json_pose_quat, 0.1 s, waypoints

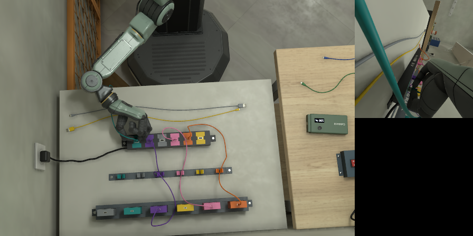R 619 -184 895, 91 6 -41, -6 100 3, 2, tips 21 40 129, 24 68 132, 8 54 77, -13 51 67. Base. Camera 818 -55 2269, -20 1 -98, 5 100 0
{"arm": {"position": [0.619, -0.184, 0.895], "rotation": [0.541, -0.017, 0.840, 0.026], "gripper": 0.002, "thumb": [0.021, 0.040, 0.129], "index": [0.024, 0.068, 0.132], "middle": [0.008, 0.054, 0.077], "ring": [-0.013, 0.051, 0.067]}, "base": [0.000, 0.000, 0.000]}

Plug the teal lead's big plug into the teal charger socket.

{"arm": {"position": [0.619, -0.184, 0.893], "rotation": [0.541, -0.013, 0.841, 0.023], "gripper": 0.000, "thumb": [0.023, 0.047, 0.127], "index": [0.025, 0.062, 0.129], "ring": [-0.013, 0.052, 0.067]}}
